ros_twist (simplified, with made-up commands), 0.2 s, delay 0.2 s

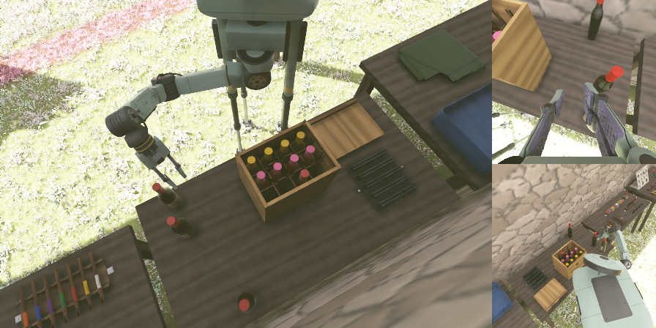R 690 -219 1033, 34 45 -83, 78 -62 -1, 34. Base. Camera 960 98 1860, -38 -10 -92, -12 99 -6

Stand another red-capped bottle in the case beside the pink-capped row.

twist: {linear: {x: 0.023, y: -0.127, z: -0.025}, angular: {x: 0.00, y: 0.00, z: 0.00}}
gripper: {position: 0.034}
cmd_vel: {linear: {x: 0.000, y: 0.000}, angular: {z: 0.00}}
